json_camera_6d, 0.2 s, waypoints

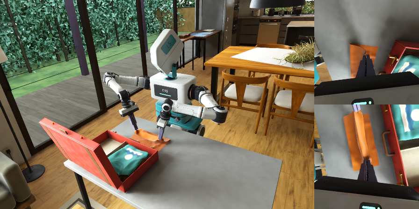R -155 170 1528, 30 92 25, -82 39 -43, 2. L 21 216 1400, -16 82 55, -35 48 -81, 2. Base. Camera 1672, -7 -89 -45
{"right": {"position": [-0.155, 0.170, 1.528], "rotation": [0.494, 0.076, -0.866, -0.815, 0.386, -0.431], "gripper": 0.002}, "left": {"position": [0.021, 0.216, 1.400], "rotation": [0.924, 0.319, -0.210, -0.348, 0.478, -0.807], "gripper": 0.002}, "base": [0.000, 0.000, 0.000]}

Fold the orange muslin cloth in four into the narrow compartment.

{"right": {"position": [-0.158, 0.182, 1.527], "rotation": [0.449, 0.143, -0.882, -0.852, 0.366, -0.375], "gripper": 0.003}, "left": {"position": [0.018, 0.229, 1.400], "rotation": [0.944, 0.268, -0.191, -0.304, 0.487, -0.818], "gripper": 0.003}, "base": [0.000, 0.000, 0.000]}
